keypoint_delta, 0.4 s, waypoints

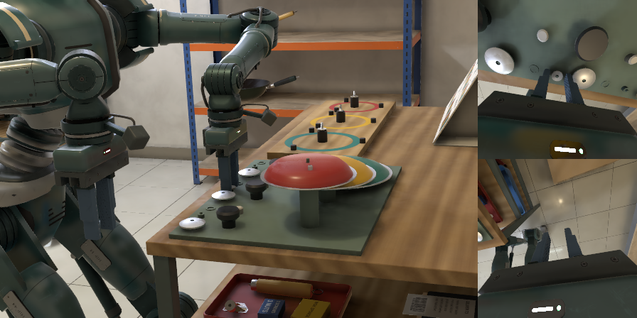R -210 347 916, 0 100 -1, -36 -1 -93, 29. L -42 436 1347, 0 100 0, -34 0 -94, 29. Base. Camera 461, -2 28 96, 100 6 0

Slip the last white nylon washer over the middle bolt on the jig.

R500500500 L499500500507500512498500487 B500500500
